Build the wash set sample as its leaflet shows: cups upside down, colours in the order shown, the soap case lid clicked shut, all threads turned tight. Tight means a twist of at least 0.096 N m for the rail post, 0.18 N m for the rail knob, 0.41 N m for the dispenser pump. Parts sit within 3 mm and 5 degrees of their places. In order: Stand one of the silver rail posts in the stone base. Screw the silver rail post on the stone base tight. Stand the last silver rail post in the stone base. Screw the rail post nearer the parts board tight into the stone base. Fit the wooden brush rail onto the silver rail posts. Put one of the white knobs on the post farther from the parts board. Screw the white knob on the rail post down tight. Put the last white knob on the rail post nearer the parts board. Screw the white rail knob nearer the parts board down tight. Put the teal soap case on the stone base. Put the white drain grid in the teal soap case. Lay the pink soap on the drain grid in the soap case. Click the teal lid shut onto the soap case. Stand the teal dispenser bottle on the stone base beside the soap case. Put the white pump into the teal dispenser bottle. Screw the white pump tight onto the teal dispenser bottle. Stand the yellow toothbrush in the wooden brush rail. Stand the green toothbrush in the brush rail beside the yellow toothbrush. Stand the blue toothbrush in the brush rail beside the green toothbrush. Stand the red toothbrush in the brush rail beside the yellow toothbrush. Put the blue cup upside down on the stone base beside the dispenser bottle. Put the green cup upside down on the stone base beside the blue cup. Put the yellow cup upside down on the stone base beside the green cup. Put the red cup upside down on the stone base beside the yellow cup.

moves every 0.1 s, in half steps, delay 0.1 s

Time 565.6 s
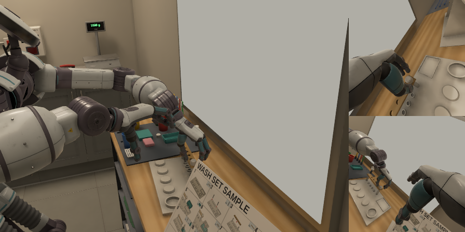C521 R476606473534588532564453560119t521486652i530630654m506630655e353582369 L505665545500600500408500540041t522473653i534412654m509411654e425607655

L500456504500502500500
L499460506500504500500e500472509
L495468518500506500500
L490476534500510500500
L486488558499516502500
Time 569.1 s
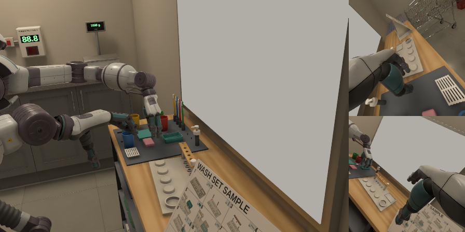C521 R448606462536588532565452559119t521486652i530630654m506630655e324582361 L462662610501600500460500592041t522473653i534412654m509411654e358602689

hold
hold
hold
hold
hold
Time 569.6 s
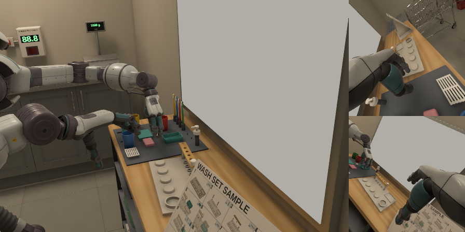C521 R450606463535588532566453559119t521486652i530630654m506630655e325582361 L463662610500600500460500592041t522473653i534412654m509411654e359602689

hold
hold
hold
Lt499506502i498492502m499508496
Lt499519503i495477503m498522481
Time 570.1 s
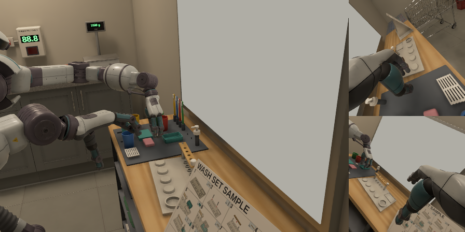C521 R450606463535588532566453559119t521486652i530630654m506630655e325582361 L463662610500600500460500592041t522473653i534411655m509411654e359602689

Lt500532500i493469500m499533456
Lt501533497i491470496m500523454
Li493481495m501509463
Li495491497m501501483
Lt500503499m501501491
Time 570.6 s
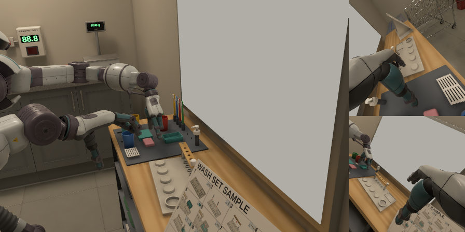C521 R450606463535588532566453559119t521486652i530630654m506630655e325582361 L463662610500600500460500592083t522512652i523372653m508445598e359602689

hold
hold
hold
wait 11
L501506519500506500500t500493501i500509502
L503512540500512500500t500490501i500513502
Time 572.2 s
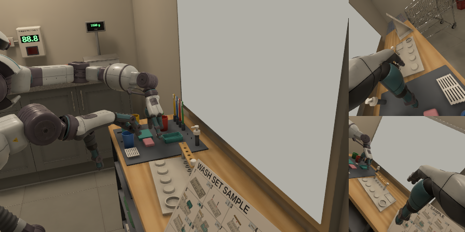C521 R450606463535588532566453559119t521486652i530630654m506630655e325582361 L463663610500600500460500592085t522514652i522370652m509446593e359602689

L507518563500516500500t500488501i500514501
L510522580500522500500t500489500i500511500
L511526594499526502500t500489500i500510500e507508495
L513530600501528503500t500489500i500510500e514506491
L513530602502530501500t500489500i500511500e521506486
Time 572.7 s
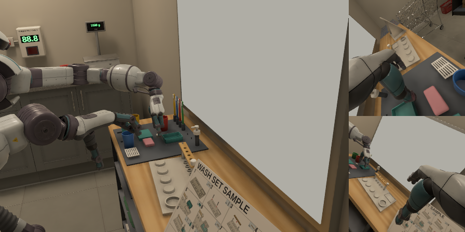C521 R450606463535588532566453559119t521486652i530630654m506630655e325582361 L465668628500600499477501597058t522497653i522390654m509446593e358605689

L513530600502530501500t500489500i500511500e526510482
L510524592502526501500t500489500i500511500e530506482
L508524579504522502500t499490500i500511500e531504480
L507516558504516502500t500490500i500504500e527500483
L507510538502510501500t500492500i500504500
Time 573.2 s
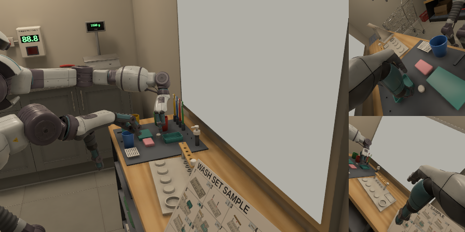C521 R450606463535588532566453559119t521486652i530630654m506630655e325582361 L468675654500600499502501600033t522480653i522407654m509446593e364607685

L504506518502506501500t500499500i500504500
Lt501489498i502516498m500500497
Lt500499500i500501500m500499500
Lt500494499i500504499
Lt499504501i499493501m500500502
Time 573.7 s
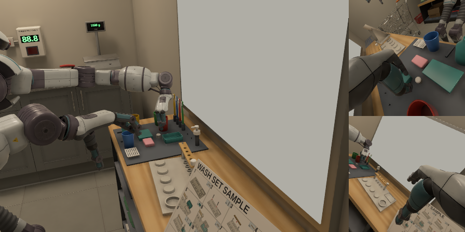C521 R450606463535588532566453559119t521486652i530630654m506630655e325582361 L469676659500600499507501600016t522469652i523419654m509446591e367607683

hold
hold
L486504501t500501500
L471510503
L473518504501500498500
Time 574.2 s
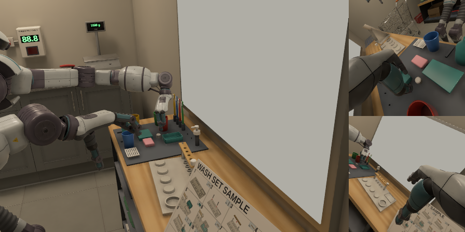C521 R450606463535588532566453559119t521486652i530630654m506630655e325582361 L468677659500600500507500600023t521472653i522412655m509446593e366607684

L483524502
L490534502
L495540502
L497538501
L497530501e504504497
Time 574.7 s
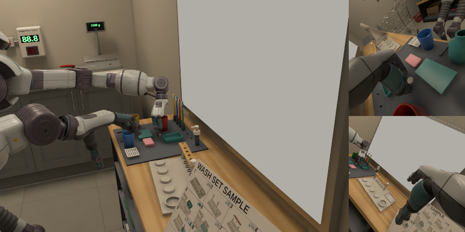C521 R450606463535588532566453559119t521486652i530630654m506630655e325582361 L463684659500600500507500600023t521472653i522412655m509446593e362610685

L498516499e505500498
hold
hold
L500502500
hold
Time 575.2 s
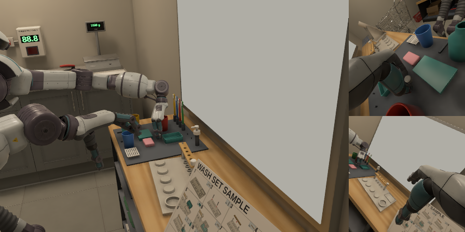C521 R450606463535588532566453559119t521486652i530630654m506630655e325582361 L463688659500600500507500600023t521472653i522412655m509446593e362611685

hold
Lt500497500i500503500
Lt500495500i500504500
Li500505500
Lt500496500i500505500
Lt500496500i500505500
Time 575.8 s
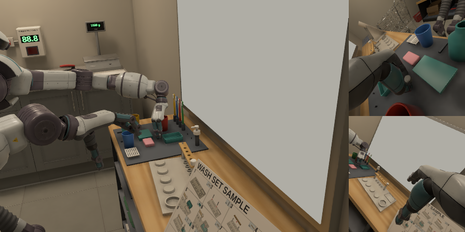C521 R450606463535588532566453559119t521486652i530630654m506630655e325582361 L463688660500600500507500600016t521468653i523416655m509446593e362611685

Li501505500
Lt500497500i501505500
Lt500496500i500502500
Lt500496499i500504499m500500499
Lt501491497i501509497m500500496
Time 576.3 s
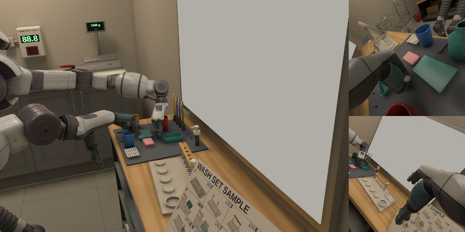C521 R450606463535588532566453559119t521486652i530630654m506630655e325582361 L463688660500600500507500600010t521464653i523421655m509446593e362611685

Lt501487496i502514496
Lm500500496
L500494500t501487497m500500496
L500484500m500500496
L500470500t502487497m500500496
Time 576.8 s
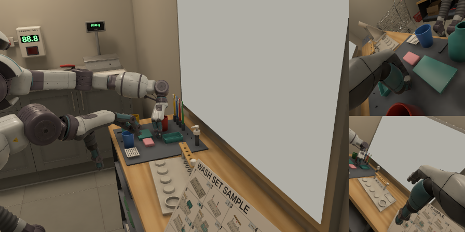C521 R450606463535588532566453559119t521486652i530630654m506630655e325582361 L463687660500600500507500600009t521463653i523423655m509445587e362611685

L501456498500498500500
L502450496m500500496
L504454493500498500500
L508462484499494502500m500500496
L515466472499490502500e506482501
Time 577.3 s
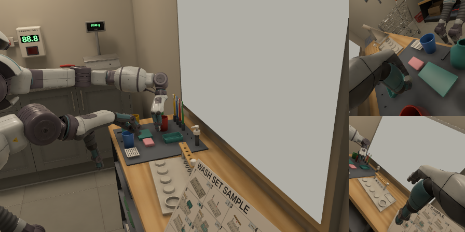C521 R450606463535588532566453559119t521486652i530630654m506630655e325582361 L463676658501600500505500600009t521463653i523422655m509445581e361608687

L526468451500484500500m500499498
L537472427500480500500
L544476410500476500500
L549476404500472500500e527496483
L550476402500472500500e531490480
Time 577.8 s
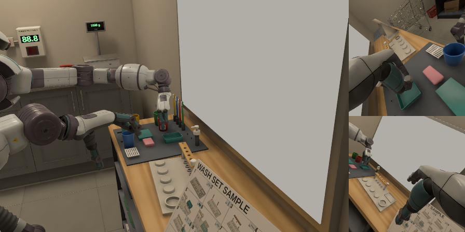C521 R450606463535588532566453559119t521486652i530630654m506630655e325582361 L472668640499600501487499599009t521463653i523422655m509444579e365605685

L550476402498472499500e534490479
L549478404498472499500e536494476
L549476404499472497500e536492474
L550474402499472497500e541490470
L547478403499472497500e545488467
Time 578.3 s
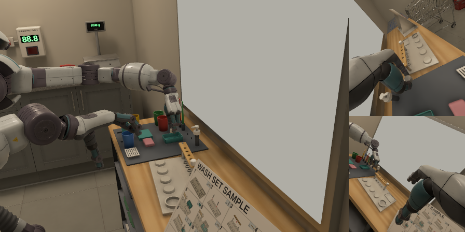C521 R450606463535588532566453559119t521486652i530630654m506630655e325582361 L486662614498600500462499592009t521463653i523422655m509444579e375603678

L545482411499474497500e539484469
L538490425499478497500
L528502447501486498500
L515520472501492498500
L506522489
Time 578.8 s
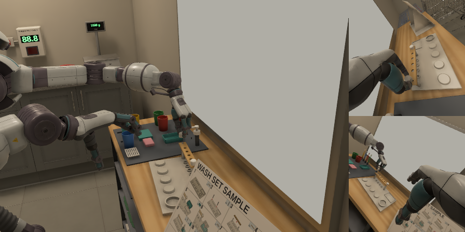C521 R450606463535588532566453559119t521486652i530630654m506630655e325582361 L496660594498600501445499583009t521463653i523422655m509444579e386600669

L501514498498498499500
hold
L500500500
hold
hold
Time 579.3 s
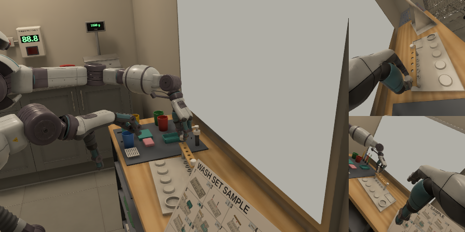C521 R450606463535588532566453559119t521486652i530630654m506630655e325582361 L496662594499600500444499583009t521463653i523422655m509444579e386601668

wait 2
L500502500
L498506499499500497500
L498510499
L497512501499500497500
L499512502499500497500
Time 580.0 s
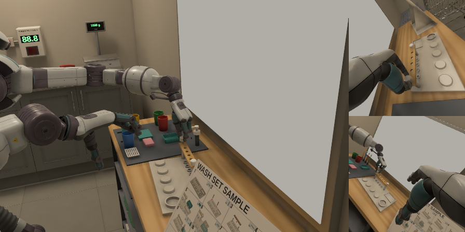C521 R450606463535588532566453559119t521486652i530630654m506630655e325582361 L496664593500600499444501583009t521463653i523422655m509444579e386602669

L499512502
L500512500
L500512500
L500510500
L500504500
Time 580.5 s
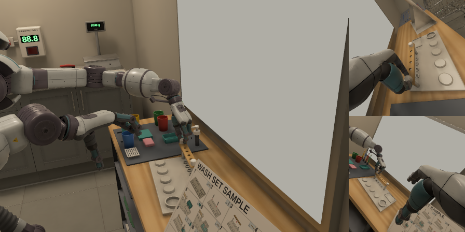C521 R450606463535588532566453559119t521486652i530630654m506630655e325582361 L496667593501600499444501583009t521463653i523423655m509444579e385604669

hold
L500500500
hold
hold
hold
hold
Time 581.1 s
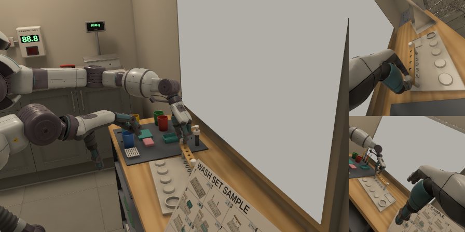C521 R450606463535588532566453559119t521486652i530630654m506630655e325582361 L496667593501600499444501583009t521463653i523422655m509444579e385604669

hold
Lt501491498i501508498m500500501
Lt500503500i500497500m500500503
Lt500505500i500495500m500500504
hold
Lm500500503
hold
Lt500499500i500501500m500500502
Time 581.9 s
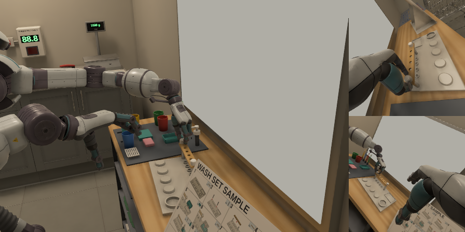C521 R450606463535588532566453559119t521486652i530630654m506630655e325582361 L496667593501600499444501583016t521468653i523417655m509445584e385604669

Lt501494499i501506499
Lt501486498i501514498m500500502
Lt502482496i502518496
Lt498483496i503517495
hold
Lt497483496i504517495
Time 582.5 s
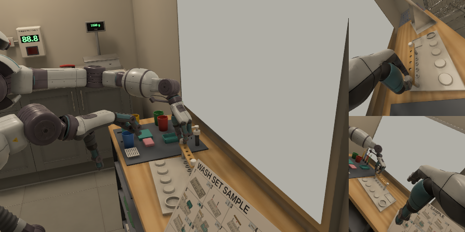C521 R450606463535588532566453559119t521486652i530630654m506630655e325582361 L496667593501600499444501583009t521463653i524423655m509445586e385604669

Lt498482496i504517495
Lt498481496i505518495m500500501
L502502501t499480496
Lt500480496i502519494
Lt501480496i500519494
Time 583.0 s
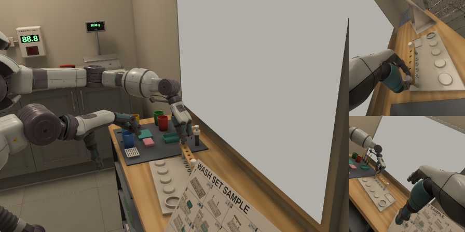C521 R450606463535588532566453559119t521486652i530630654m506630655e325582361 L496667593501600499444501583005t513460653i532425655m509445587e385604669

Lt503480497
Lt496497500i503503500
Lt495500500i505499500
Lt495501500
Lt500504500i500495500
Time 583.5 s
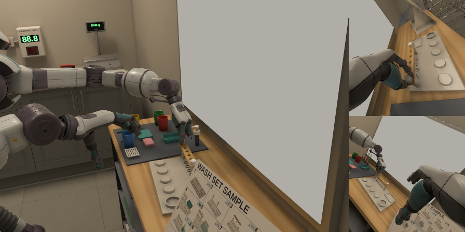C521 R450606463535588532566453559119t521486652i530630654m506630655e325582361 L496667593501600499444501583000t505457653i539429655m509445587e385604669

Lt508508500i493492500
Lt515509500i487491500
Lt515508500i485494500
Lt510501499i490500499
Lt505491498i496509498
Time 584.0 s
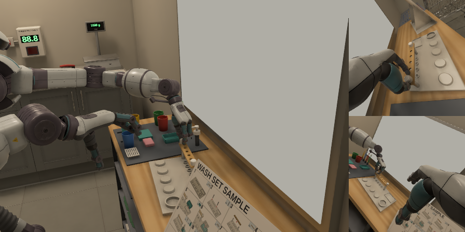C521 R450606463535588532566453559119t521486652i530630654m506630655e325582361 L496667593501600499444501583014t517466653i528419655m509445587e385604669

Lt503483496i501516496
Lt499483496i503518496
hold
Lt498483496
Lt499482496i504517495
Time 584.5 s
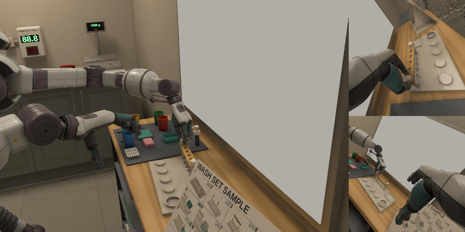C521 R450606463535588532566453559119t521486652i530630654m506630655e325582361 L496667593501600499444501583009t519463653i525423655m509445587e385604669

Lt499481496i505517495
Lt500480496i505518494
Lt501480496i503518494
Lt502480496i500519494
Lt504481497i499518495
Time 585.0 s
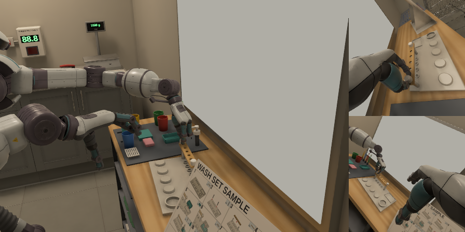C521 R450606463535588532566453559119t521486652i530630654m506630655e325582361 L496667593501600499444501583003t511459653i534426655m509445587e385604669

Lt497497500i503503500
Lt496499500i504501500
Lt495502500i504498500
Lt498503500i502497500
Lt505507500i496493500
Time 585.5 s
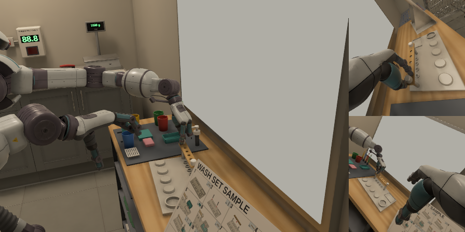C521 R450606463535588532566453559119t521486652i530630654m506630655e325582361 L496667593501600499444501583000t504456653i540428655m509445587e385604669

Lt512509500i489491500
Lt516508500i485492500
Lt512504500i488497500
Lt507495499i494506498
Lt504486497i499515496
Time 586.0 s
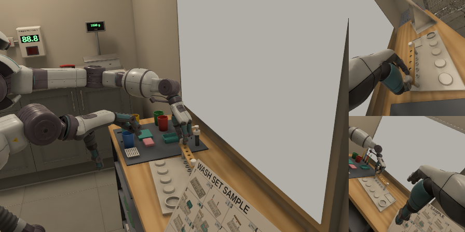C521 R450606463535588532566453559119t521486652i530630654m506630655e325582361 L496667593501600499444501583014t519466653i526418655m509445587e385604669

Lt503482496i501518496
Lt499484496i503517496
Lt498484496
Lt498483496i504517495
Lt498482496i504517495
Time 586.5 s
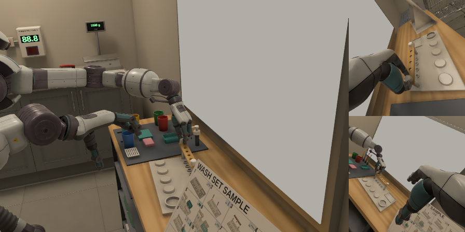C521 R450606463535588532566453559119t521486652i530630654m506630655e325582361 L496667593501600499444501583009t519463653i525423655m509445587e385604669

Lt499481496i504518494
Lt500480496i504518494
Lt501480496i502518494
Lt503480497i501519495
Lt504481497
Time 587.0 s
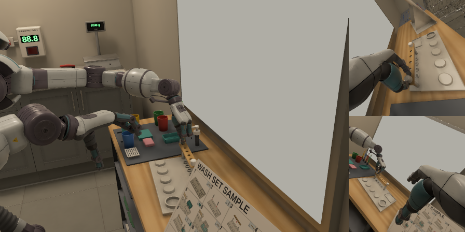C521 R450606463535588532566453559119t521486652i530630654m506630655e325582361 L496667593501600499444501583003t510458653i534426655m509445587e385604669

Lt496498500i503502500
Lt495501500i503498500
Lt496503500
Lt502506500i499495500
Lt509509500i492492500
